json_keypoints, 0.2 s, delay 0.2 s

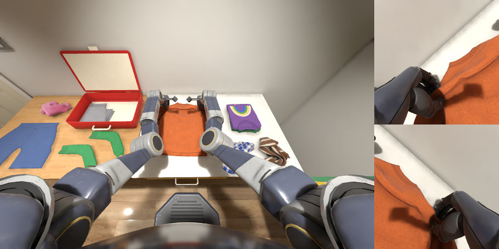R 717 -88 774, 0 0 -100, 100 9 0, 10, tips 16 38 122, 21 64 124, 4 63 124, -12 61 122, -27 63 109. L 718 146 776, 0 0 -100, -100 8 0, 16, tips 15 -36 123, 21 -69 125, 4 -65 124, -12 -64 121, -28 -66 109. Base. Head 0 54. Camera 108 0 1430, 58 0 -82, 0 -100 0
{"right": {"points": [717.2, -88.2, 894.3, 701.9, -89.6, 774.4, 732.2, -86.9, 774.3], "thumb": [15.6, 37.6, 122.2], "index": [21.0, 63.7, 124.4], "middle": [4.2, 62.6, 124.2], "ring": [-12.5, 61.1, 121.7], "little": [-27.2, 63.0, 109.1]}, "left": {"points": [717.9, 146.1, 895.7, 700.1, 147.1, 775.7, 735.7, 144.1, 775.7], "thumb": [15.3, -36.1, 122.7], "index": [20.9, -68.5, 124.8], "middle": [4.2, -65.2, 124.2], "ring": [-12.3, -64.0, 121.2], "little": [-27.8, -66.3, 109.3]}, "base": [0.0, 0.0, 0.000], "head": [0.001, 0.950]}

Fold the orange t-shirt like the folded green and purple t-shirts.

{"right": {"points": [717.9, -88.3, 898.9, 699.8, -89.9, 778.9, 735.4, -86.8, 778.8], "thumb": [15.6, 33.3, 123.9], "index": [21.0, 64.7, 124.7], "middle": [4.1, 62.4, 124.8], "ring": [-12.5, 59.6, 121.7], "little": [-27.2, 61.4, 109.1]}, "left": {"points": [718.2, 146.2, 900.9, 698.0, 147.5, 780.9, 738.4, 144.0, 781.0], "thumb": [15.2, -32.5, 123.8], "index": [20.9, -70.0, 125.6], "middle": [4.2, -65.3, 125.2], "ring": [-12.3, -63.5, 121.2], "little": [-27.8, -65.8, 109.2]}, "base": [0.1, 0.0, 0.000], "head": [0.003, 0.950]}
